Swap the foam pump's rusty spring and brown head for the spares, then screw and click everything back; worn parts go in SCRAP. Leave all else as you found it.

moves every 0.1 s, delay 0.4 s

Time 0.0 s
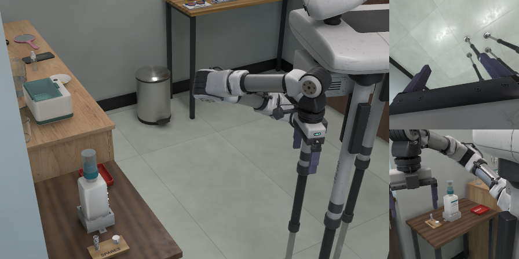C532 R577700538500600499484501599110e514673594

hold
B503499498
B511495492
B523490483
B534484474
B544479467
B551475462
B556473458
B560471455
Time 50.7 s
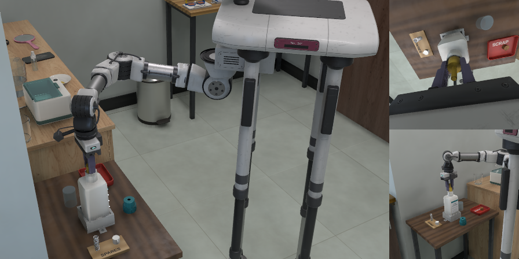C532 R419745587500600500451500587027e435695675

R530506492
R540523489
R542538489500500499500
R538546490
R531552492
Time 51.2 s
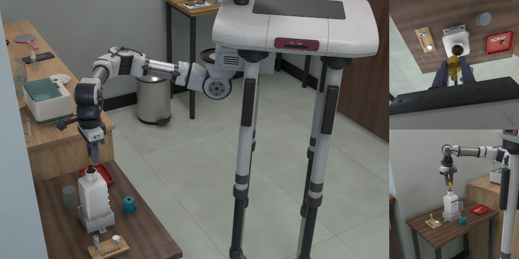C532 R427735585499600500451500587027e437690674

R526555494
R521558495
R516559496
R511560497
R507558499
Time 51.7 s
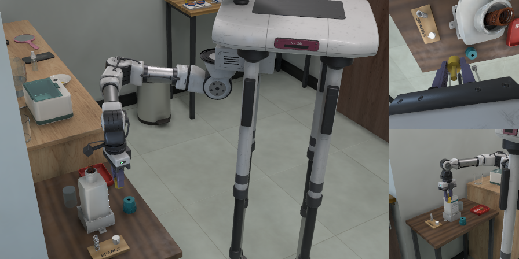C532 R446762580500600500451500587027e435700670

R504550500
R502539500e502524496
R501524500
R500513500500500500515
hold
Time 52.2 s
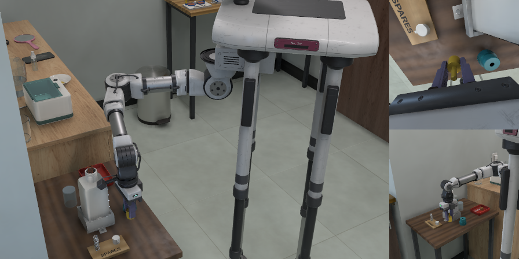C532 R450791579500600500451500587027e435715666

hold
hold
hold
R500500500
hold
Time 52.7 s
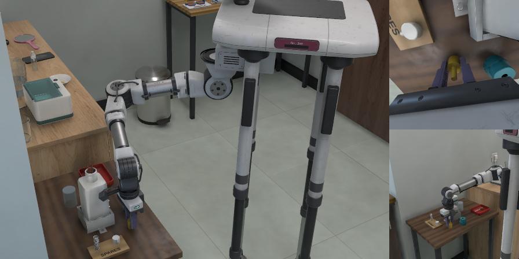C532 R450796579500600500451500587041e435719665

hold
R500490500
R500480500
R500468500
R500460500500500500494
R497450500
R495443500
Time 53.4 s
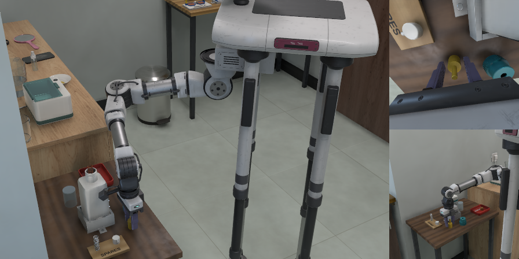C532 R450793579500600500451500587042e435717666

R490439502
R484440504500500500500
R476444506
R469448508
R461455510
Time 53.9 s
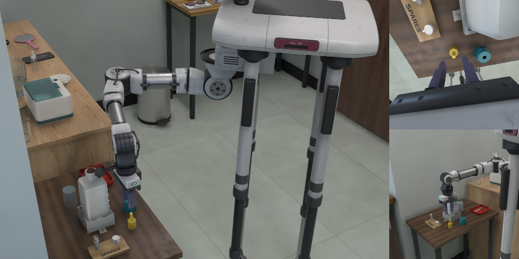C532 R448766579500600500451500587036e435703668

R455463511
R455478512
R460493511
R474509507
R489518502
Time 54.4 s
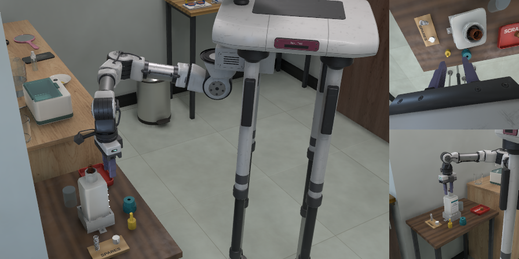C532 R429739584500600500451500587036e436692673

R498518500
R500512500500500501477
R500505500
R500502500500500500500
hold
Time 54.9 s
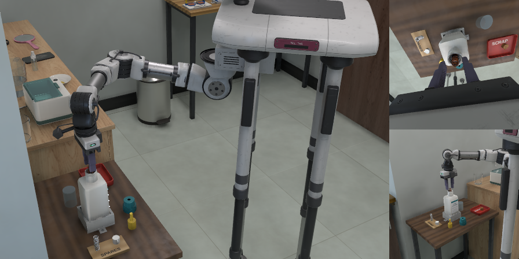C532 R420744587500600500451500587036e436694675

hold
hold
hold
R500500499500500500497
hold
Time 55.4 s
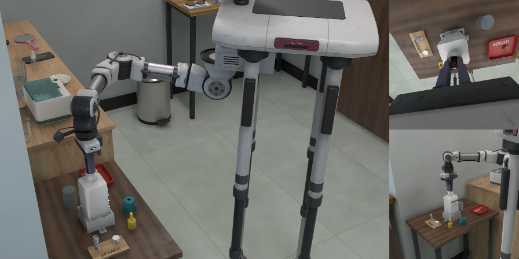C532 R419745587500600500451500587016e436695675

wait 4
R500492500
R500483500
R500474500
R500472501
R499477508
R497486518e501498516
R496504532
R495520542
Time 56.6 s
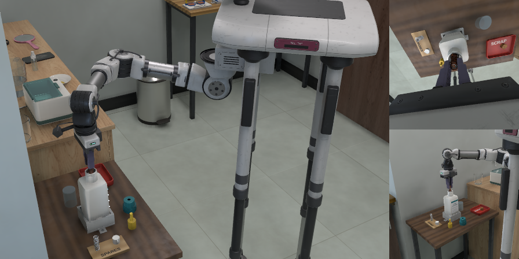C532 R420736587500600500451500587016e436690675

R493533548499500502500
R493539549497500505500
R492542548494500509500
R492543545493500512500
R492544543492500513500
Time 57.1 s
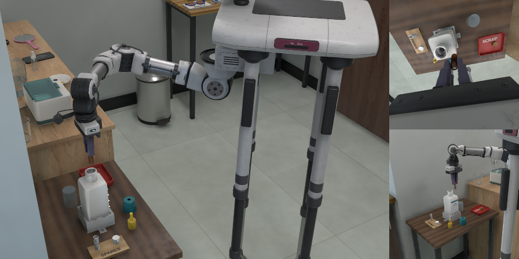C532 R418738602499600500451500587016e437694692

R492545542492500514500
R492546540492500514500
R493545535492500513500
R495539526494499509500e528533532
R497530516497499506500e519525520
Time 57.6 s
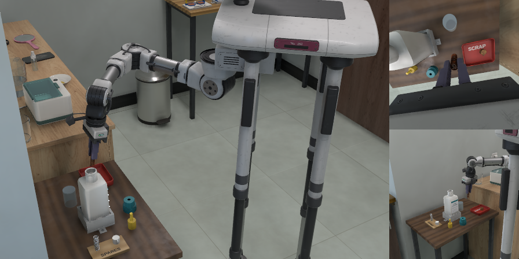C532 R413763628477597487451500587016e448707723

R498517508499500503500
hold
hold
hold
R499505500
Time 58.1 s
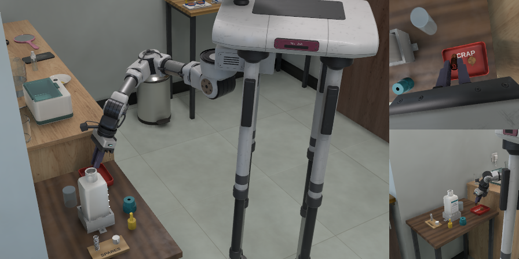C532 R411781640463591479451500587016e460720737

R498511501
R498515501
R499516500
R501514500
R500509500500500500517
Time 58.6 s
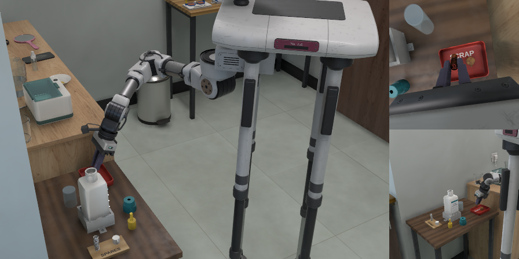C532 R410783640463591479451500587016e460721737

R500504500
R500501500
hold
hold
hold
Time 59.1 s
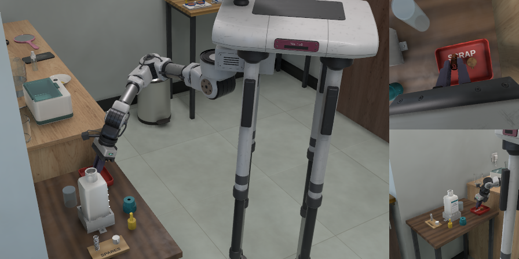C532 R410789640463591479451500587016e460723737

hold
hold
R500495500
R500486500499500500504
R500468497e499487501
